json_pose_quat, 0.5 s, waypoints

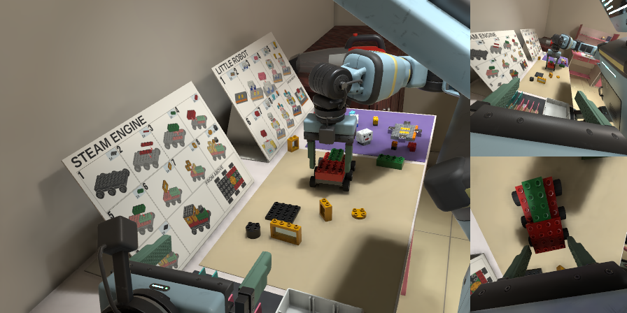R 483 -261 67, 0 -1 -100, -99 -15 0, 71. L 416 306 266, 18 -96 -24, -98 -19 0, 110. Base. Camera 182 586 577, 49 -73 -47, -85 -51 -10
{"right": {"position": [0.483, -0.261, 0.067], "rotation": [0.003, 0.760, -0.650, 0.003], "gripper": 0.071}, "left": {"position": [0.416, 0.306, 0.266], "rotation": [0.394, 0.605, -0.502, 0.477], "gripper": 0.110}, "base": [0.000, 0.000, 0.000]}

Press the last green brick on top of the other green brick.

{"right": {"position": [0.452, -0.304, 0.088], "rotation": [-0.091, 0.589, -0.798, 0.093], "gripper": 0.048}}
